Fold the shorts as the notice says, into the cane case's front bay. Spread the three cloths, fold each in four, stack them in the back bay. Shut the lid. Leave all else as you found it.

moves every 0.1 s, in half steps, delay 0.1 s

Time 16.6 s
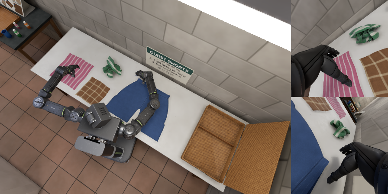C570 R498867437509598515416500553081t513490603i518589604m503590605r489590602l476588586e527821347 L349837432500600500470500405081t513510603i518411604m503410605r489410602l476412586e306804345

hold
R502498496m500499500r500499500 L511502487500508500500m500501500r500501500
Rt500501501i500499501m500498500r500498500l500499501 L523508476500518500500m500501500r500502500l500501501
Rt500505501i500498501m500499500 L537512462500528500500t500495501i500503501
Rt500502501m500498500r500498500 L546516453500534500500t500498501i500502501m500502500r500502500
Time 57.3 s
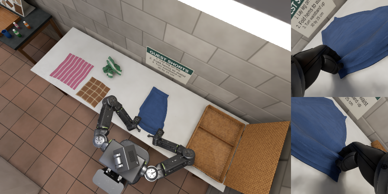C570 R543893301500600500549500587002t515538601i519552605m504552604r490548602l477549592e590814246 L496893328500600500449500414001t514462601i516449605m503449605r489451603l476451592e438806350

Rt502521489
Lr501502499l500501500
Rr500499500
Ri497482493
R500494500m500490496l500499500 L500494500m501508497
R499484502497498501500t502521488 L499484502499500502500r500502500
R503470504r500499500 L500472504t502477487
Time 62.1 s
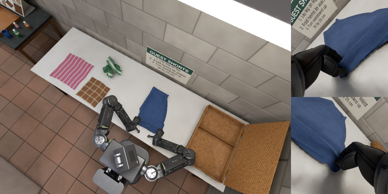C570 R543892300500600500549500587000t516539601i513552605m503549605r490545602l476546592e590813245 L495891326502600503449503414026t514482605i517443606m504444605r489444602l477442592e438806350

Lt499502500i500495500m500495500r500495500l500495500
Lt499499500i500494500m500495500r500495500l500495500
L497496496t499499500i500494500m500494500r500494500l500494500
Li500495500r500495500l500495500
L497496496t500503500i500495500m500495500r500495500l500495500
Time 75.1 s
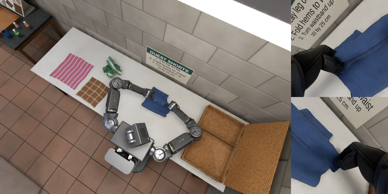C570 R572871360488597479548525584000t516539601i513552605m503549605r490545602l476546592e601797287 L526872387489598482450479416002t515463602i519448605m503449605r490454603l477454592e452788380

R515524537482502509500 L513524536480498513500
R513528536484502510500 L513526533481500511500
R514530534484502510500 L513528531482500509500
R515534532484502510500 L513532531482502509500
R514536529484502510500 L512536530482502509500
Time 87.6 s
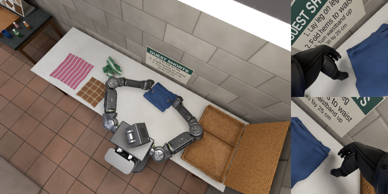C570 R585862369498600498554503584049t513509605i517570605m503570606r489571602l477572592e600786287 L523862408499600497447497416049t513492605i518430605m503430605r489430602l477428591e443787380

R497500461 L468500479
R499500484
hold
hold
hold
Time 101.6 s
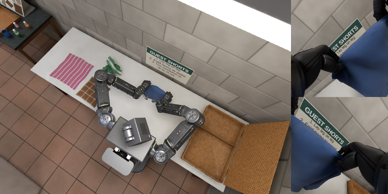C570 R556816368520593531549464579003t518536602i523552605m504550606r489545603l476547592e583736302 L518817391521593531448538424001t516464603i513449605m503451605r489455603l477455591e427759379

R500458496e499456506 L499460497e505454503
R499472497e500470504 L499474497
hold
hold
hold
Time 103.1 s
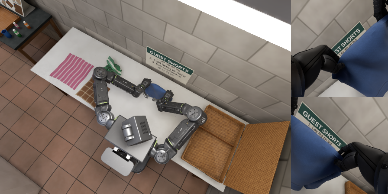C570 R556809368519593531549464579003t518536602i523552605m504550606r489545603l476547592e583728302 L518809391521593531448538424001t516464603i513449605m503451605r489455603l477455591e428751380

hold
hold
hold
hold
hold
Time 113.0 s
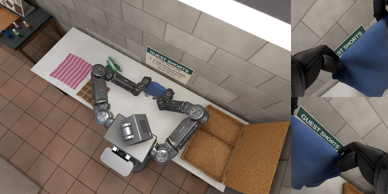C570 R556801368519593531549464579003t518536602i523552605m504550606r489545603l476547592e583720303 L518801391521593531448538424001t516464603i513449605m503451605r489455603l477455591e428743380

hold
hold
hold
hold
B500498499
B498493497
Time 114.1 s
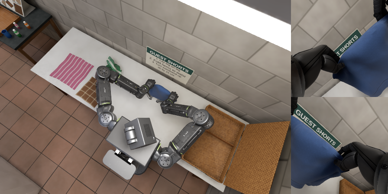C570 R566801360521593530552463577003t518536602i523552605m504550606r489545603l476547592e592720292 L528801383522593531445538425001t516464603i513449605m503451605r489455603l477455591e439743374

B488445476
R497498496 B486440474
B485436472
B485434470
B485433470
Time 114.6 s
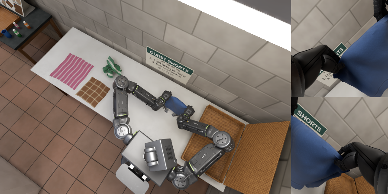C570 R596801330523593528558464573003t518536602i523552605m504550606r489545603l476547592e615720261 L561801357525593528439538430001t516464603i513449605m503451605r489455603l477455591e470743356

B484432470
B484433470
B485436471
B487440473
B488444476
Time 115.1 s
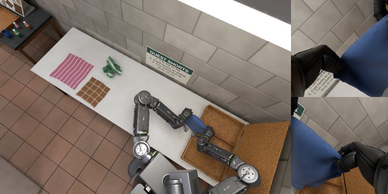C570 R628801290526593526566464566003t518536602i523552605m504550606r489545603l476547592e639720220 L596801321528593526432538438001t516464603i513449605m503451605r489455603l477455591e506743331

B489450478
B490457481
B492465484
B494473488
B496482492
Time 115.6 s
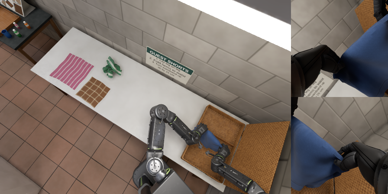C570 R649801260528593524571464560003t518536602i523552605m504550606r489545603l476547592e654720190 L619801294529593524427538443001t516464603i513449605m503451605r489455603l477455591e529743311

Li503520492 B498491496
hold
hold
hold
Lm501509496
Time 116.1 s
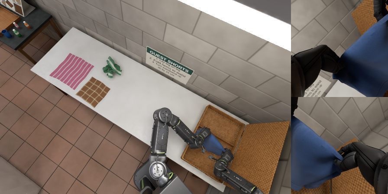C570 R652801255528593523572464559003t518536602i523552605m504550606r489545603l476547592e656720184 L623801289530593523426538444001t516464603i513449605m503451605r489455603l477455591e533743307

hold
hold
hold
hold
hold
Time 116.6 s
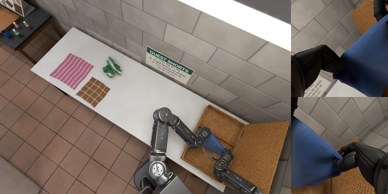C570 R652801255528593523572463559003t518536602i523552605m504550606r489545603l476547592e656720184 L623801289530593523426538444001t516464603i513449605m504452605r489455603l477455591e533743307

hold
hold
hold
hold
hold
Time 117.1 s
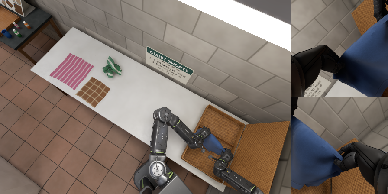C570 R652801255528593523572464559003t518536602i523552605m504550606r489545603l476547592e656720184 L623801289530593523426538444001t516464603i513449605m504452605r489455603l477455591e533743307

hold
hold
hold
hold
hold
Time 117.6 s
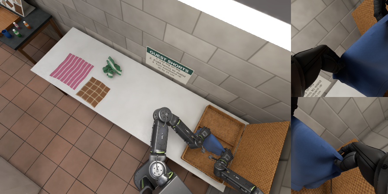C570 R652801255528593523572464559003t518536602i523552605m504550606r489545603l476547592e656720184 L623801289530593523426538444001t516464603i513449605m504452605r489455603l477455591e533743307

hold
hold
hold
hold
hold
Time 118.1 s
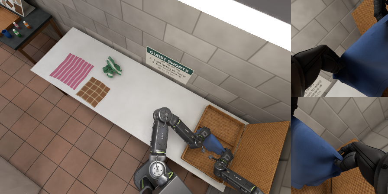C570 R652801255528593523572464559003t518536602i523552605m504550606r489545603l476547592e656720184 L623801289530593523426538444001t516464603i513449605m504452605r489455603l477455591e533743307

hold
hold
hold
hold
hold
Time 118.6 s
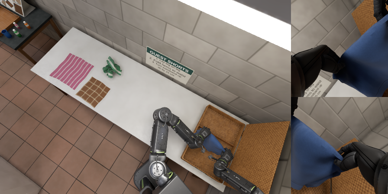C570 R652801255528593523572464559003t518536602i523552605m504550606r489545603l476547592e656720184 L623801289530593523426538444001t516464603i513449605m504452605r489455603l477455591e533743307

hold
hold
hold
hold
R501496489500498500500 L498496486500498500500
R504492479499496502500 L499492475499494502500
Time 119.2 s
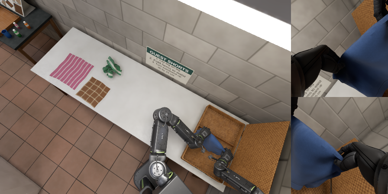C570 R652801255528593523572464559003t518536602i523552605m504550606r489545603l476547592e656720184 L623801289530593523426538444001t516464603i513449605m504452605r489455603l477455591e533743307

R508490466499492502500 L500490460498490504500
R510488458498490504500 L501488449496488503500e552486490
R510488453498488504500 L503486441496486503500e576440478
R510486453498490504500e521494439 L501486440496486503500e593394457
R512486454496490503500e526508430 L499484444498486504500e600374438
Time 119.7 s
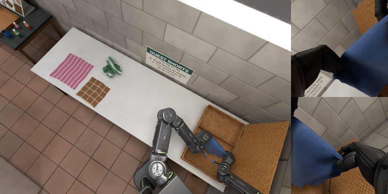C570 R653799249525594524569465564003t518536602i523552605m504550606r489545603l476547592e659718176 L623799281527593523430536439001t516464603i513449605m504452605r489455603l477455591e542740305

R511486456496490503500e529520423 L497484447497486505500e592382427
R511486456496488503500e528524418 L499484448497486505500e581402422
R509486455498488504500e524528416 L497486447496484504500i503520492e572420422
R508486457498488504500e520530414 L497486447496486504500e563438427
R508486457498490504500e517530417 L497486447496486504500l500501500e553450430
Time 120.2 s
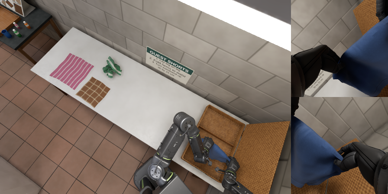C570 R656797240521595523564468570003t518536602i523552605m504550606r489545603l476547592e665721159 L623797270522595523436532431001t516464603i514449606m504451605r489455603l477455591e561716290

R507486459496490503500l501499500e512532419 L497486447498488504500r501502499e546460436
R507488459496490503500e506532420 L497488447496490503500t500473485e539466439
R507486459496490503500e502532420 L498486445496490503500e534470441
R507486459496490503500e499532421 L499486448496490503500i500521491e530472444
R507486459496490503500e494534423 L499486448496490503500t500473484e528470440
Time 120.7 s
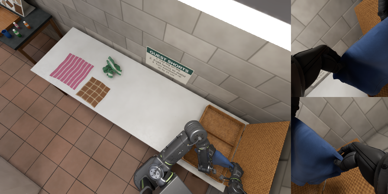C570 R658794231517596523559472576003t518536602i523552605m504550606r489545603l477546592e667727141 L623794258518596523441529424001t517464603i516449606m504451605r490456603l477455591e571707276

R506486461496490503500e490534426 L499486448496492503500m500510496e525470436
R506486461496490503500e487534427 L498486445496492503500e521478444
R506488461496490503500e485532432 L496486449496492503500e520488456
R505488467e486528444 L496490458496492503500e515494470
R503490477499494502500e488520461 L497492470496494503500e510496476
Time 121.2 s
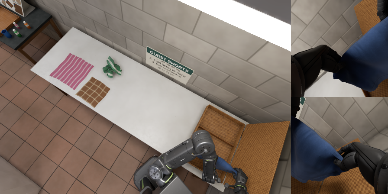C570 R660792222514597521554475580003t518536602i523552605m504550605r489545603l477546592e665735124 L623791246514597522446526420001t518464603i518449606m504451606r490456603l477455591e576701263

Re492512480 L497496483497496501500
R497496496
hold
hold
hold
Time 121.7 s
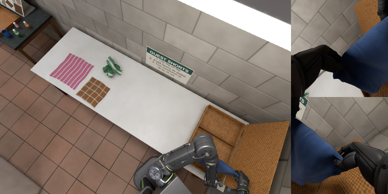C570 R660791219512597521552476582003t518536602i523552605m504550605r489545603l477546592e663737119 L623791242513597520448524418001t518464603i518449606m504452606r490456603l477455591e578701260

hold
hold
L496498500
L495498502
hold
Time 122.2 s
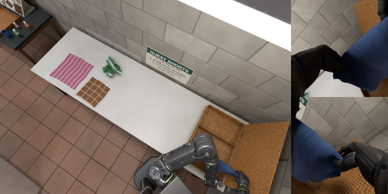C570 R660791219512597521552476582003t518536602i523552605m504550605r489545603l477546592e663737119 L623791242513597520448524418001t518464603i518449606m504452606r490456603l477455591e578701260

L495496502
hold
hold
hold
hold
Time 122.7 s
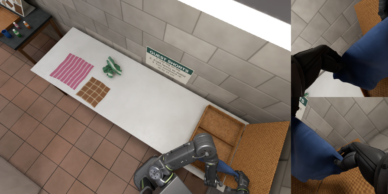C570 R660791219512597521552476582003t518536602i523552605m504550605r489545603l477546592e663737119 L623790243513597520448524418001t518464603i518449606m504451606r490456603l477455591e577701260

hold
hold
hold
hold
hold
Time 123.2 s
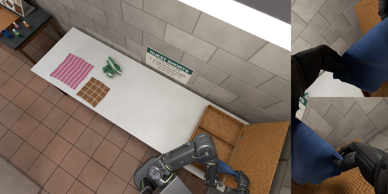C570 R660791219512597521552476582003t518536602i523552605m504550605r489545603l477546592e663737119 L623790243513597520448524418001t518464603i518449606m504451606r490456603l477455591e577701260

hold
hold
hold
hold
hold
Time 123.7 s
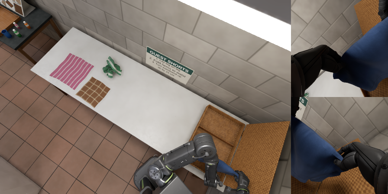C570 R660791219512597521552476582003t518536602i523552605m504550605r489545603l477546592e663737119 L623790243513597520448524418001t518464603i518449606m504451606r490456603l477455591e577701260

hold
hold
hold
hold
hold
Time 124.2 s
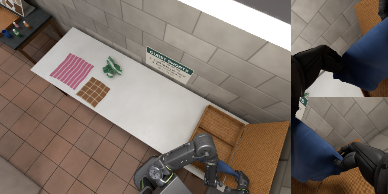C570 R660791219512597521552476582003t518536602i523552605m504550605r489545603l477546592e663737119 L623790243513597520448524418001t518464603i518449606m504451606r490456603l477455591e577701260

hold
hold
hold
hold
hold
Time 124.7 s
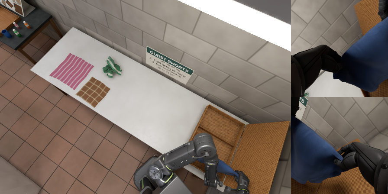C570 R660791219512597521552476582003t518536602i523552605m504550605r489545603l477546592e663737119 L623790243513597520448524418001t518464603i518449606m504451606r490456603l477455591e577701260

hold
hold
hold
hold
hold
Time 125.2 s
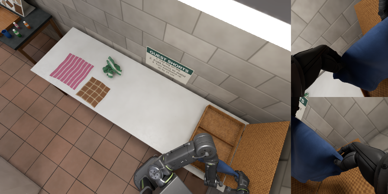C570 R660791219512597521552476582003t518536602i523552605m504550605r489545603l477546592e663737119 L623790243513597520448524418001t518464603i518449606m504451606r490456603l477455591e577701260

hold
hold
hold
hold
hold
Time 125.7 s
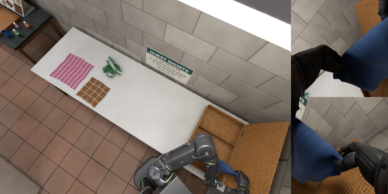C570 R660791219512597521552476582003t518536602i523552605m504550605r489545603l477546592e663737119 L623790243513597520448524418001t518464603i518449606m504451606r490456603l477456591e577701260

hold
hold
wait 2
L496500500
R496506500e501508503 L496506500e501508498
R496518500e501520503 L496518500e501520498
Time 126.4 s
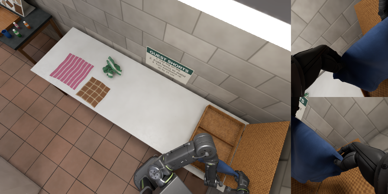C570 R660791219512597521552476582003t518536602i523552605m504550605r489545603l477546592e663737119 L623790243513597520448524418001t518464603i518449606m504451606r490456603l477455591e578701260

R496534500e501536503 L496534500e500536500
R497548501e501548503 L497548501e502550501
R497560501e503558504 L497560501e506560501
R497562501e503558504 L497562501e507560499
R496556500e502556501 L496556500e504556500
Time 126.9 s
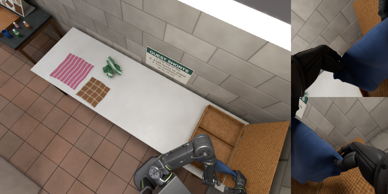C570 R660799219512597521552476582003t518536602i523552605m504550605r489545603l477546592e663745119 L623799243513597520448524418001t518464603i518449606m504451606r490456603l477455591e578708260

R496548498e500550500 L496548500e500550500
R495544497e500548500 L496546500e499550502
R496546500e500548500 L496546500e500550500
R496546500e501550503 L496548500e500552500
R497550501e501552503 L496550500e500552500
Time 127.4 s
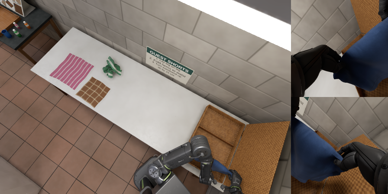C570 R660811219512597521552476582003t518536602i523552605m504550605r489545603l477546592e663756119 L623811243513597520448524418001t518464603i518449606m504451606r490456603l477455591e579720260

R497548501e500552500 L497550501e500552500
R496548500e500552500 L496548498e500552500
R496546500e500550500 L496546498e499550502
R496542500e500548500 L496542500e496548503
R496532498e498542499 L497532501e492540503
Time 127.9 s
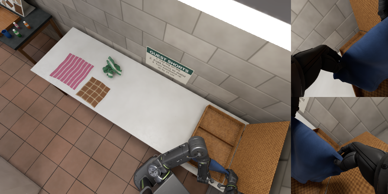C570 R660822219512597521552476582003t518536602i523552605m504550605r489545603l477546592e663767119 L623822243513597520448524418001t518464603i518449606m504451606r490456603l477455591e579731260

R497518501e498526499 L497518501e493524501
hold
hold
R496498498
hold
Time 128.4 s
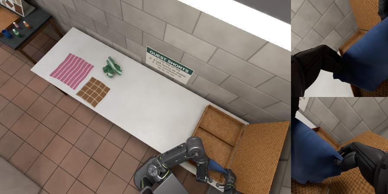C570 R660826219513597521552475582003t518536602i523552605m504550605r489545603l477546592e663773119 L623826243513597520448524418001t518464603i518449606m504451606r490456603l477455591e577736260

hold
hold
hold
hold
hold
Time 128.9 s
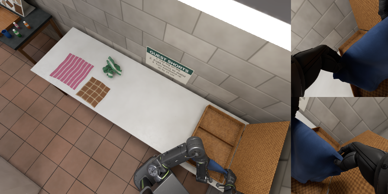C570 R661826219512597521552476582003t518536602i523552605m504550605r489545603l477546592e663773119 L623826243513597520448524418001t518464603i518449606m504451606r490456603l477455591e578736260

hold
hold
hold
hold
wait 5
R492498494492500503500 L493498492494500504500e496506516
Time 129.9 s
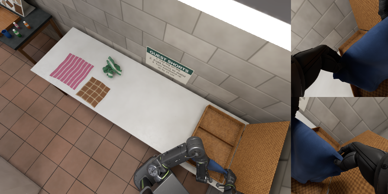C570 R660826219512597521552476582003t518536602i523552605m504550605r489545603l477546592e663773119 L623826243513597520448524418001t518464603i518449606m504451606r490456603l477455591e578736260

R487500487485500508500 L487498485485500508500e490506524
R483500480475500514500 L483500480477500515500e483498525
R483502480469500518500 L483502480471500519500l500501500e477490520
R486504484466500519500 L488506483468500520500e478496527
R489508490466500519500 L492508489466500519500e478508540
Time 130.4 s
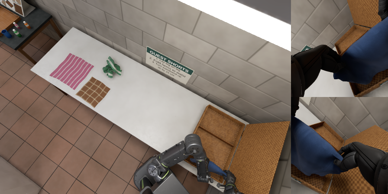C570 R658827215504600506553493584003t518536602i523552605m504550605r489545603l477546592e663770120 L620827239504600507447508416001t518464603i518449606m504452606r490456603l477456591e575736263

R494516499471500517500 L496518498470500516500
R498524508477500515500 L501526507475500514500
R506536514483500512500 L504538515483500512500
R511546519487500509500 L508546520487500507500m500510495
R513548522 L511548523493500505500
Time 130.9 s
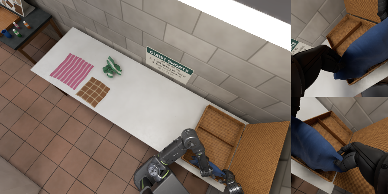C570 R658832215492599488553515584003t518535602i523551605m504550605r489545603l477546592e665765128 L620832239492599488447485416001t518464603i518449606m504452605r490456602l477456591e573740272

R513546527 L513546527e512544526
R514540529 L514540529t500472484e510544525
R515538532 L517538533e506550532
R517534533 L518534536e503552535
R518534536 L520534537i499521491r500502500e500546531
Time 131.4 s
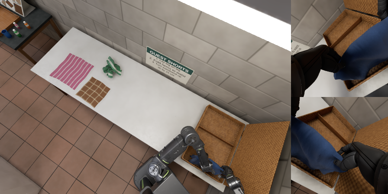C570 R662842221491598485553518583003t518535602i523551605m504550605r489545603l477546592e668768137 L624842245490598485448482417001t518464603i518449606m504452605r490456602l477456591e575749277

R520532537 L520532537501500498500e499538524
R520530537501500498500 L520530537e500544522
R520526537502500496500 L520528537502500496500e496546527
R520526537504500497500 L520526537e498546521
R522524538 L521524539502500496500
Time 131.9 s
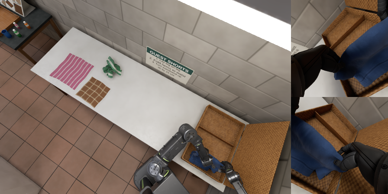C570 R667849229491599485553517583003t518535602i523551605m504550605r489545603l477546592e669771147 L629849253491599486447483417001t517464603i514449606m504452605r490457603l477456591e575759283

R522524540503500499500 L522524540504500497500e496536518
R524522541504500497500 L522522540e495544520
R522520540 L522520540
R519514534 L518516536
R512510526 L513510527502500496500
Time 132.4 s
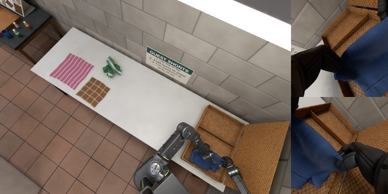C570 R673855238492599487553515584003t518535602i523551605m504550605r489545603l477546592e670774155 L635854262492599487447485417001t517464603i514449606m504452605r490457603l477456591e574767287

R506504514 L506504514
R502500505 L502500505
hold
hold
hold
hold
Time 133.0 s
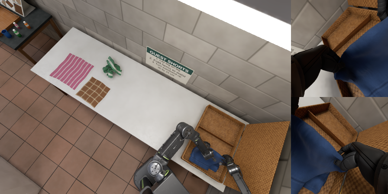C570 R674856241493599487553514584003t518535602i523551605m504550605r489545603l477546592e669775158 L637856265493599488447486416001t517464603i514449606m504452605r490457603l477456591e574769288

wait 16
Rt500526485
hold
hold
hold
hold
hold
Rt500527485r501499500
hold
hold
hold
hold
hold
R501504507 L501504507
R506512514 L506512514
R513520524 L512522526
R518526531e495516542 L516526530
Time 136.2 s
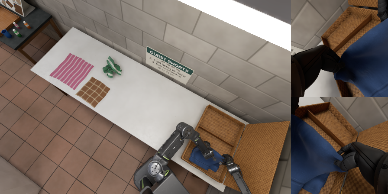C570 R675857242493599487553515584003t517535603i523551605m504550605r490544603l477546592e669776160 L637857266493599488447486416001t517464603i514449606m504452605r490457603l477456591e574770288

R519528534 L519530534
R519530534 L519530534
R519530534 L519530534e504536502
R519530534 L519530534e503546504
R519530534 L519532534e500550504
